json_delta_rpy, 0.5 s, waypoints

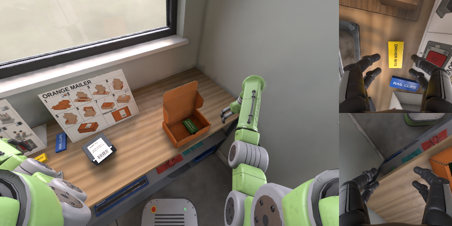R 542 -360 944, 0 0 -100, 2 100 0, 80, tips 18 -48 147, 18 48 147, -18 48 146, -18 -49 147. L 330 701 922, 0 0 -100, 77 64 0, 67, tips 19 41 147, 18 -42 147, -18 -42 147, -18 41 146. Base. Head 0 52. Camera 109 1 1561, 62 0 -79, 0 -100 0

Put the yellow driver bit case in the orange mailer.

{"right": {"position": {"x": 0.1, "y": 0.4, "z": 0.1}, "thumb": {"thumb_x": 0.2, "thumb_y": 0.1, "thumb_z": -0.5}, "index": {"index_x": 0.0, "index_y": 0.0, "index_z": 0.6}, "middle": {"middle_x": 0.0, "middle_y": -0.1, "middle_z": 0.6}, "ring": {"ring_x": 0.0, "ring_y": 0.2, "ring_z": 0.0}}, "left": {"position": {"x": 0.6, "y": -3.1, "z": -53.5}, "rotation": {"roll": -0.1, "pitch": 0.0, "yaw": 0.0}, "grip": 0.43, "thumb": {"thumb_x": 0.0, "thumb_y": -8.0, "thumb_z": 0.0}, "index": {"index_x": 0.0, "index_y": 8.0, "index_z": 0.0}, "middle": {"middle_x": 0.0, "middle_y": 8.0, "middle_z": 0.0}, "ring": {"ring_x": 0.0, "ring_y": -8.0, "ring_z": 0.0}}, "base": {"forward": 0.0, "left": 0.1, "turn_left": 0.0}}
